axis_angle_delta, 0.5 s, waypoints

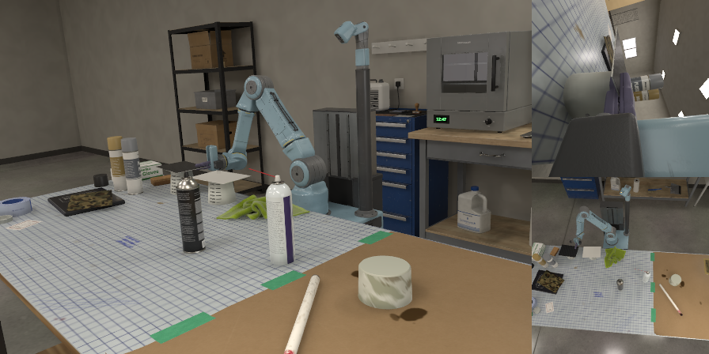R 320 -374 107, 100 -8 0, 0 0 100, 0. Base. Camera 1426 1334 521, -63 -74 -23, -75 66 -7

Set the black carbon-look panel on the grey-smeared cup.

position: -0.2 0.5 6.8; rotation: -0.59 -0.28 0.76 0.7; gripper: 0.0
base: 0.0 0.0 0.0
